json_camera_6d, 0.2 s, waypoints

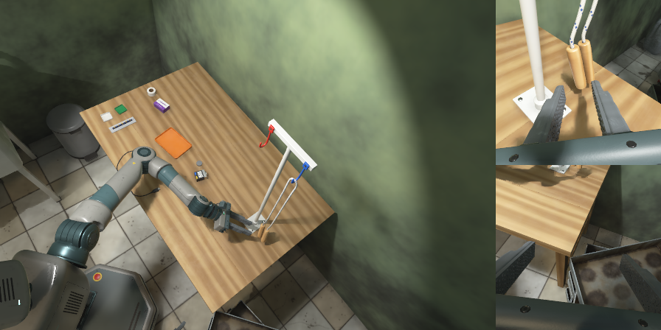R -176 604 1066, 36 -18 91, 79 58 -20, 128. L 3 282 1381, 79 44 42, -4 73 -69, 40. Camera 1423, 13 -48 -87
{"right": {"position": [-0.176, 0.604, 1.066], "rotation": [0.493, -0.796, -0.351, 0.790, 0.579, -0.203], "gripper": 0.128}, "left": {"position": [0.003, 0.282, 1.381], "rotation": [0.609, -0.526, -0.594, -0.041, 0.727, -0.686], "gripper": 0.040}}

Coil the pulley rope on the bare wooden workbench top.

{"right": {"position": [-0.176, 0.604, 1.066], "rotation": [0.492, -0.796, -0.352, 0.790, 0.578, -0.204], "gripper": 0.128}, "left": {"position": [0.020, 0.284, 1.381], "rotation": [0.608, -0.527, -0.594, -0.041, 0.726, -0.686], "gripper": 0.040}}
